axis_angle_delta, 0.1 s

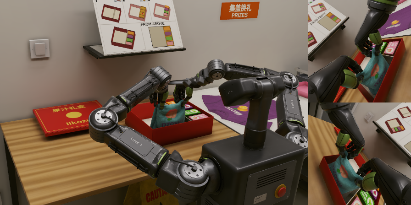R 506 -56 167, 17 7 -98, 84 51 19, 5, tips 16 38 124, 21 59 125, 4 57 125, -13 52 122, -28 54 109. L 505 39 169, 18 -8 -98, -83 52 -19, 4, tips 17 -42 122, 21 -60 125, 4 -61 125, -13 -55 122, -28 -57 110. Base. Camera -655 755 731, 80 -47 -37, -49 -87 4

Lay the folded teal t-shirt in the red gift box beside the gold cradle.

right position: 1.1 0.0 -1.0; rotation: 0.17 0.99 0.00 1.2; gripper: 0.0; thumb: -0.1 0.6 -0.2; index: 0.0 -0.6 -0.2; middle: 0.0 -0.2 -0.1; ring: 0.0 0.0 0.0; little: 0.0 0.0 0.0
left position: 1.2 -0.1 -0.9; rotation: 0.17 0.99 0.00 1.2; gripper: 0.0; thumb: 0.0 -1.1 -0.5; index: 0.0 1.0 -0.3; middle: 0.0 0.5 -0.2; ring: 0.0 -0.1 0.0; little: 0.0 0.0 0.0
